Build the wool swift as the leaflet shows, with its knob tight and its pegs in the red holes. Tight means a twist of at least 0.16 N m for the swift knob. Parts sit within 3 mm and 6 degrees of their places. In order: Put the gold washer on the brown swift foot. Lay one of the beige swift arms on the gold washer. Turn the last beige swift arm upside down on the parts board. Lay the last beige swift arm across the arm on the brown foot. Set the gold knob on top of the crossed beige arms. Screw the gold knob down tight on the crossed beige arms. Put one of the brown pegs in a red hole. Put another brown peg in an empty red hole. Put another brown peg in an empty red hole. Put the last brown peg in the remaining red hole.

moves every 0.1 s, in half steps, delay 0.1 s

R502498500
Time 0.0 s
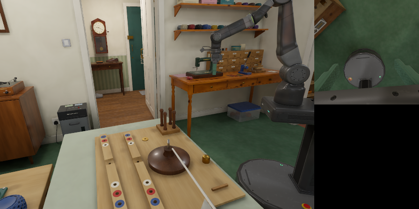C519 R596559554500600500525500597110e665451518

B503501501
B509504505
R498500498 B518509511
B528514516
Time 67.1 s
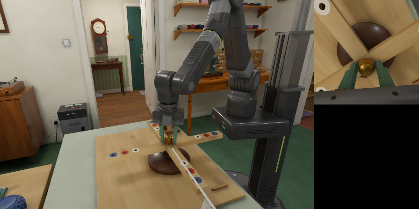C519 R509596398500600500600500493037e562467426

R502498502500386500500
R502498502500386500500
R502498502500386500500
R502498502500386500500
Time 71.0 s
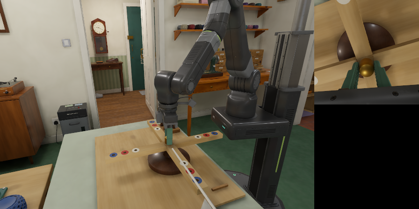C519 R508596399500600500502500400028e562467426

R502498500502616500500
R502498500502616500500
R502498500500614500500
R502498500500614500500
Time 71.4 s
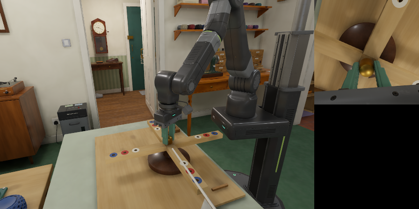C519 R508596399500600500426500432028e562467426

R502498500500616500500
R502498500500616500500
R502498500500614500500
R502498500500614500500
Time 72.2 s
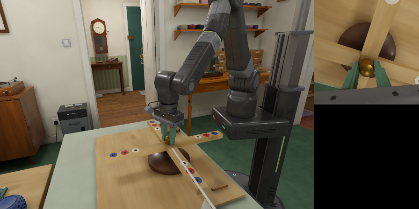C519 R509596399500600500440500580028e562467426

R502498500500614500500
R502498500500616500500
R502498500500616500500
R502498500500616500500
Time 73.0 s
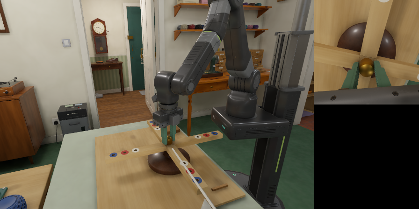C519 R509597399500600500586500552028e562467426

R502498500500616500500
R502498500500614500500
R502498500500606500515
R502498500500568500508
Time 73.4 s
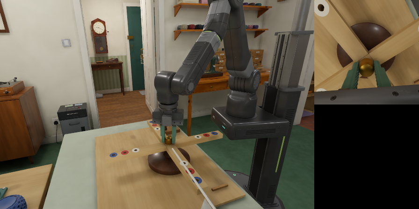C519 R509597399500600500596500471028e562467426

R502498500500528500500
hold
hold
hold
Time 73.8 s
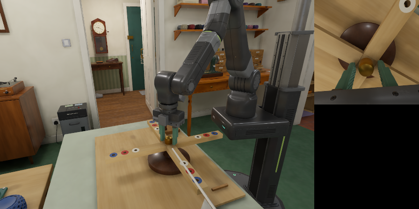C519 R509597398500600500582500443043e562467426

hold
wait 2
R502498502500454500500
R502498502500406500500
R502498502500388500500
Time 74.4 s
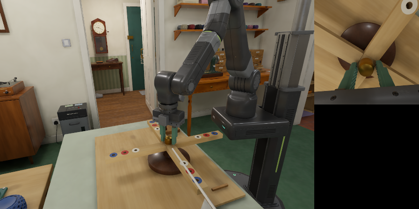C519 R509597398500600500589500454036e562467426

R502498502500388500500
R502498502498386500500
R502498502498386500500
R502498502500386500500
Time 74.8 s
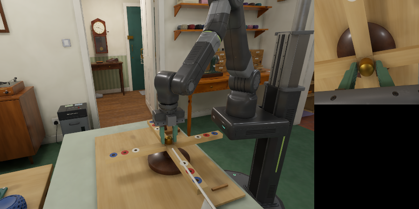C519 R509597398500600500594500534036e562467426

R502498502500386500500
R502500500500386500500
R502500502500386500500
R502498502500386500500
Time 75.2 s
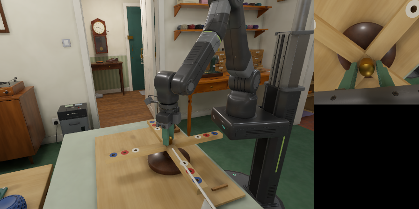C519 R509597398500600500537500593036e562467426

R502498502500388500500
R502498502500388500500
R502498502500386500500
R502498502500386500500
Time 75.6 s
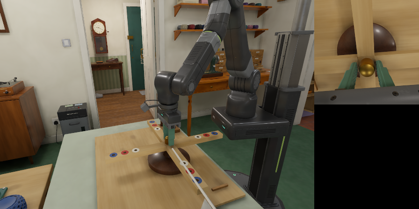C519 R509597398500600501457500590036e562467426

R502498502500386500500
R502498500500386500500
R502498502500386500500
R502498502500386500500
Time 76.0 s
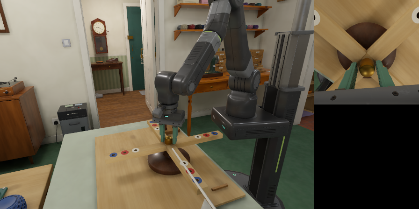C519 R509597398500600501404500528036e562467426

R502498502500386500500
R502498502500388500500
R502498502500388500500
R502498502500386500500
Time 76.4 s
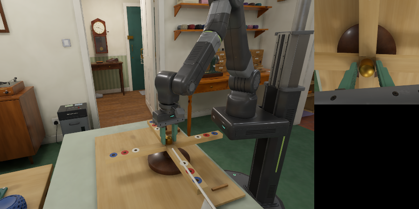C519 R509597398500600501415500447036e562467426

R502498502498386500500
R502498502498386500500
R500498502500386500500
R502500500500386500500
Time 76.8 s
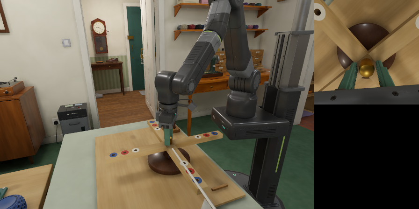C519 R509597399500600500482500402036e562467426

R502500500500394500500
R502498502500434500500
R502498502500476500500
hold
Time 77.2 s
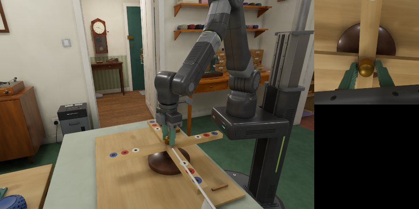C519 R509597398500600500550500413036e562467426

R502498502500500500485
hold
hold
hold
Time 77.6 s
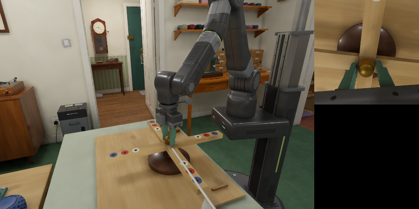C519 R509597399500600500552500414030e562467426

hold
hold
R502498500498500502492
hold
hold
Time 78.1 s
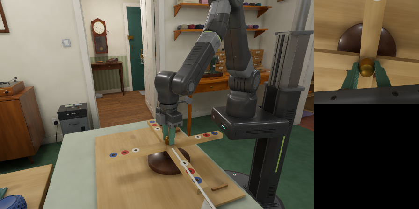C519 R509597399500600500552500414029e562467426

R502498500500544500490
R502498500500586500500
R502498500498604500500
R502498500500606500500
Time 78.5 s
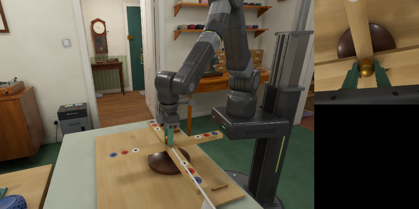C519 R509597399500600500514500401029e562467426

R502498500500606500500
R502498500500606500500
R502498500500606500500
R502498500500606502500
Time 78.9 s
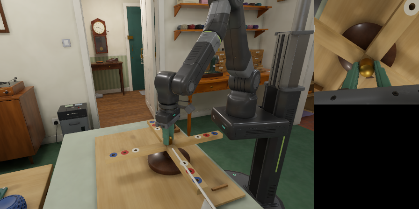C519 R509597399500600500440500420029e562467426

R502498500500604502500
R502498500500604500500
R502498500500606500500
R502498500500606500500
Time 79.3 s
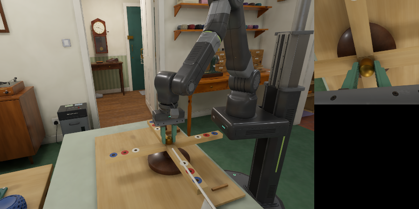C519 R509597399500600501401500484029e562467426

R502498500500606500500
R502498500500606502500
R502500500500606500500
R502500500500604500500
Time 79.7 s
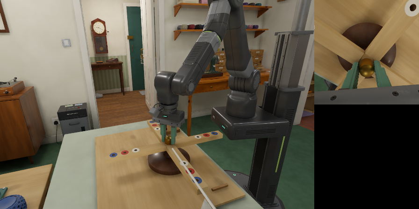C519 R508597399500600500418500558029e562467426

R502500500500604500500
R504500501500600500500
R504500501500574500500
R504498501500544500500
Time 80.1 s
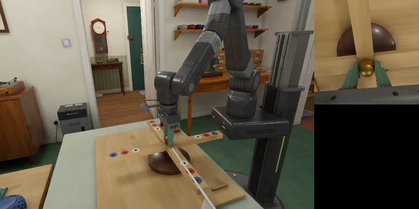C519 R509597399500600501477500597029e562467426

R502498500500524500500
R502498500500516500500
hold
hold
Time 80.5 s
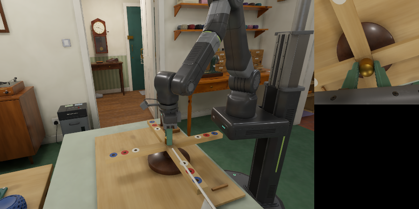C519 R509597399501600500493500600028e562467426

R502498500500502500515
R502498500500502500509
hold
hold
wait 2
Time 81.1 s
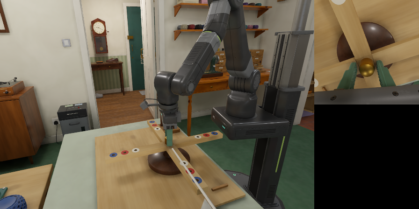C519 R509597398501600501494500600043e562467426

hold
hold
R501494504500500502497
R502468511
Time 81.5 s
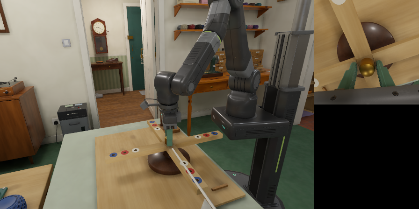C519 R509597398501600501494499600037e562467426

R501444525
R500450561
R499472596
R499486614
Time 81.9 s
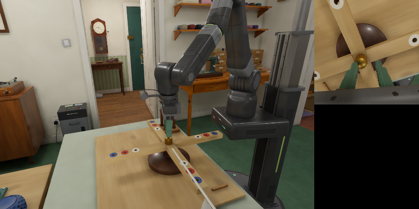C519 R509589404500600500494500600034e565462432

R499490616
R501492615
R501494615
R499494616
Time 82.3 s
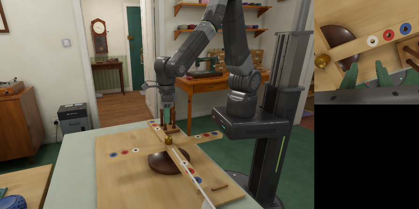C519 R508586428500600500494500600034e566458445

R499494614
R500492602
R499494584
R500496549
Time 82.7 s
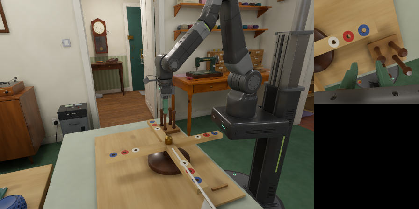C519 R508585449500600500494500600034e567455456

hold
hold
R502500500
hold
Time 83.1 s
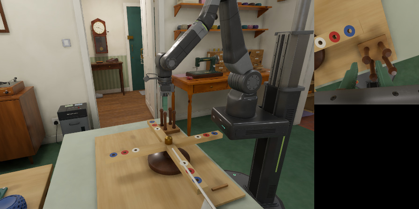C519 R508585458500600500494500600034e567455458

hold
R500528500
R502556500
R502564500498500498500
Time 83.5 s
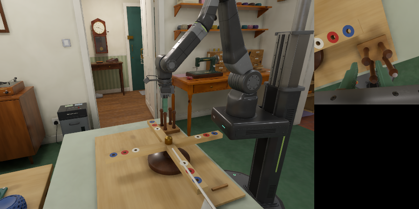C519 R508587458500600500494500600034e565456458

R500552500
R500530500
hold
hold
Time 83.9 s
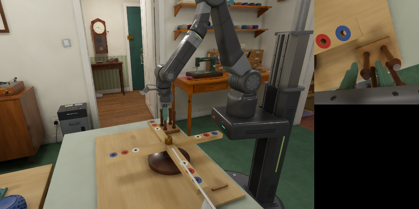C519 R507598458501600500494500600034e556461455

R502498500500500502465
hold
hold
hold
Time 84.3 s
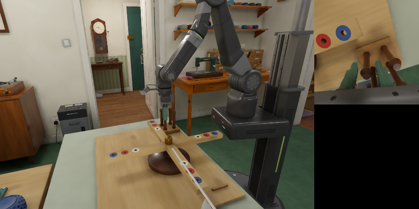C519 R507598458500600500494500600034e556461455

hold
hold
R502496500
R502476500
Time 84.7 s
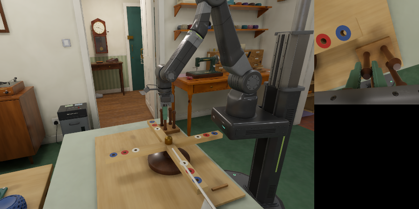C519 R507598458500600500494500600020e556461455

R502452500
R502426498
R504410489
R508416459
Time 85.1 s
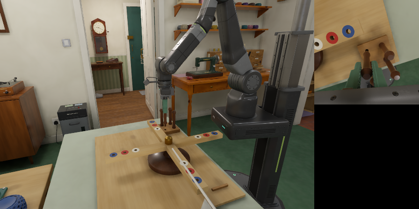C519 R508586458500600500494500600020e564457457

R513434427
R513458405
R517478395
R518492391
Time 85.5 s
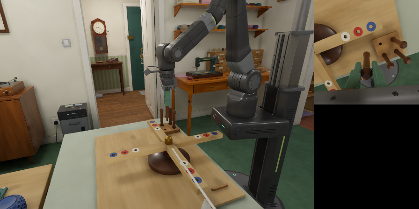C519 R510574442500600500494500600020e576452456

R518500391
R516502391
R516500391
R518500391
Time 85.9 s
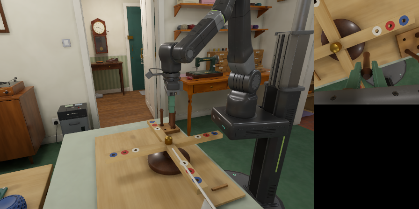C519 R513574421500600500494500600020e577453447

R517500393
R515502393
R516500391
R518500391
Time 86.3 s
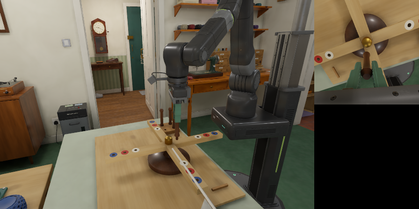C519 R516574398500600500494500600020e576456437

R517500393
R517500395
R517498397
R515498407
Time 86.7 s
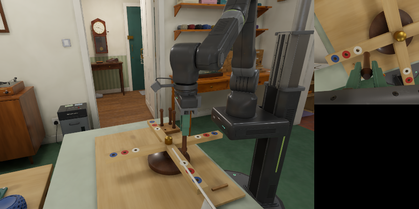C519 R520574372500600500494500600020e576461425

R512500423
R509500457
R503500486
hold
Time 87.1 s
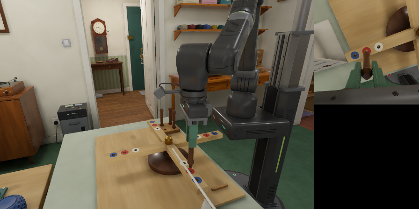C519 R522574358500600500494500600020e576466416

hold
R502518502
R501536504
R501536504
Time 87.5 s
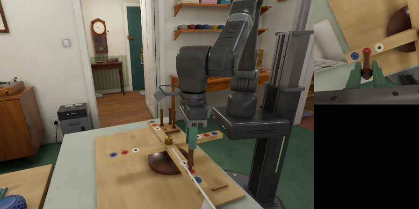C519 R522577358500600500494500600020e576467416

R500524502
R502512502
R502504502
hold
